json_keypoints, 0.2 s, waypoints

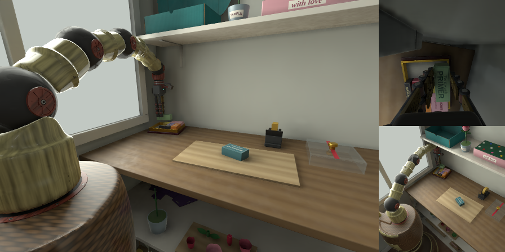R 860 -63 98, 1 -1 -100, 98 -20 1, 36. Base. Camera -268 -357 330, 96 10 -27, 9 -100 -2
{"arm": {"points": [858.9, -61.5, 218.0, 832.5, -57.2, 97.7, 887.1, -68.2, 98.2]}, "base": [0.0, 0.0, 0.000]}

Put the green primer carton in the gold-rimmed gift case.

{"arm": {"points": [859.4, -62.7, 216.0, 834.3, -58.7, 95.8, 886.2, -69.2, 96.3]}, "base": [0.1, 0.0, 0.000]}
